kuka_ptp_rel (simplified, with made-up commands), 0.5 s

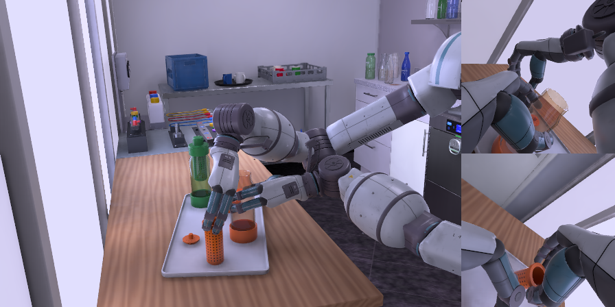R joints 68 40 -27 95 62 -77 -37, 817 -275 118, 26 -16 -95, 51 86 0, 49, tips 21 21 153, 30 91 155, 6 90 155. L joints 77 4 -80 98 -15 -70 149, 704 -356 124, 46 -82 -35, -87 -49 -3, 54, tips 27 -20 153, 31 -94 155, 5 -96 155. Torso joints 475. Camera 1197 619 576, -41 -86 -29, -89 45 -5

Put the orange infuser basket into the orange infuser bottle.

R: PTP_REL {A1 2.35, A2 0.68, A3 0.68, A4 0.77, A5 1.45, A6 -2.77, A7 0.88}
R: GRIP(31.1)
R: SET_thumb({thumb_x 0.9, thumb_y 14.7, thumb_z -1.9})
R: SET_index({index_x 0.0, index_y -9.9, index_z -2.0})
R: SET_middle({middle_x -0.1, middle_y -2.7, middle_z -1.1})
L: GRIP(39.1)
